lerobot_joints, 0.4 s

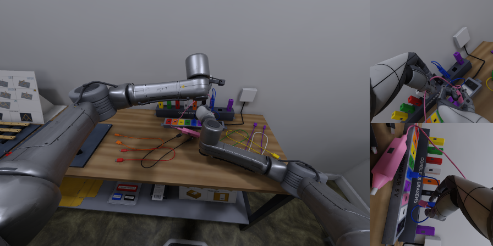R joints 45 30 -62 104 -21 -73 18, 719 -84 102, 73 -51 -45, 64 74 22, 12, tips 15 31 134, 17 70 135, 7 47 80, -11 43 72. L joints 80 31 -67 100 41 -77 71, 723 -54 209, 17 -4 -98, -95 26 -17, 0, tips 19 -45 123, 19 -56 125, 7 -48 70, -11 -46 62. Torso joints 653. Base. Head 4 42. Camera 140 6 558, 74 6 -68, 7 -100 0
{"right_j1.pos": 44.8, "right_j2.pos": 29.5, "right_j3.pos": -61.7, "right_j4.pos": 104.0, "right_j5.pos": -21.5, "right_j6.pos": -72.6, "right_j7.pos": 17.8, "right_grip.pos": 11, "right_thumb_x.pos": 15.3, "right_thumb_y.pos": 30.7, "right_thumb_z.pos": 134.1, "right_index_x.pos": 16.6, "right_index_y.pos": 70.2, "right_index_z.pos": 135.5, "right_middle_x.pos": 6.6, "right_middle_y.pos": 46.8, "right_middle_z.pos": 80.5, "right_ring_x.pos": -10.9, "right_ring_y.pos": 43.4, "right_ring_z.pos": 71.6, "left_j1.pos": 79.7, "left_j2.pos": 31.1, "left_j3.pos": -66.8, "left_j4.pos": 99.7, "left_j5.pos": 41.0, "left_j6.pos": -77.5, "left_j7.pos": 70.8, "left_grip.pos": 0, "left_thumb_x.pos": 18.7, "left_thumb_y.pos": -44.8, "left_thumb_z.pos": 122.7, "left_index_x.pos": 19.5, "left_index_y.pos": -55.9, "left_index_z.pos": 124.6, "left_middle_x.pos": 7.1, "left_middle_y.pos": -48.4, "left_middle_z.pos": 69.6, "left_ring_x.pos": -10.7, "left_ring_y.pos": -46.1, "left_ring_z.pos": 61.9, "t1.pos": 653.0, "forward.pos": 0.0, "left.pos": 0.0, "turn_left.pos": 0.0, "pan.pos": 4.2, "tilt.pos": 42.2}

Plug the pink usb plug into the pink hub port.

{"right_j1.pos": 44.8, "right_j2.pos": 29.9, "right_j3.pos": -61.4, "right_j4.pos": 103.5, "right_j5.pos": -21.2, "right_j6.pos": -71.8, "right_j7.pos": 17.9, "right_grip.pos": 11, "right_thumb_x.pos": 15.1, "right_thumb_y.pos": 30.8, "right_thumb_z.pos": 134.1, "right_index_x.pos": 16.5, "right_index_y.pos": 70.1, "right_index_z.pos": 135.5, "right_middle_x.pos": 6.5, "right_middle_y.pos": 47.2, "right_middle_z.pos": 80.3, "right_ring_x.pos": -10.9, "right_ring_y.pos": 43.4, "right_ring_z.pos": 71.7, "left_j1.pos": 79.7, "left_j2.pos": 31.1, "left_j3.pos": -66.8, "left_j4.pos": 99.6, "left_j5.pos": 41.0, "left_j6.pos": -77.5, "left_j7.pos": 70.8, "left_grip.pos": 0, "left_thumb_x.pos": 19.5, "left_thumb_y.pos": -51.6, "left_thumb_z.pos": 120.5, "left_index_x.pos": 20.5, "left_index_y.pos": -49.7, "left_index_z.pos": 120.6, "left_middle_x.pos": 7.0, "left_middle_y.pos": -48.4, "left_middle_z.pos": 69.5, "left_ring_x.pos": -10.6, "left_ring_y.pos": -46.2, "left_ring_z.pos": 61.9, "t1.pos": 653.0, "forward.pos": 0.0, "left.pos": 0.0, "turn_left.pos": 0.0, "pan.pos": 4.2, "tilt.pos": 42.2}
